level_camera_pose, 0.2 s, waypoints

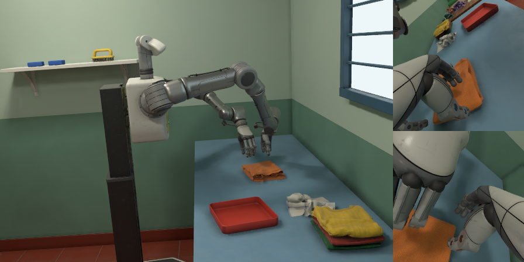R 334 588 1996, 0 100 -5, -3 5 100, 55, tips 13 15 134, 25 86 135, 6 87 135, -12 87 132. L 222 587 1985, 2 100 -7, -32 7 95, 55, tips 13 -15 134, 25 -86 135, 7 -86 135, -11 -87 131. Base. Camera 1482, -2 22 98, 100 7 0
R584647749500600495497505600055t500500500i500500500m500500500r500500500 L555647746502600493468507595055t500500500i500500500m500500500r500500500 B500500500

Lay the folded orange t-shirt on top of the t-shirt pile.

R583648749500600495497505600056 L555648746502600493468507595055
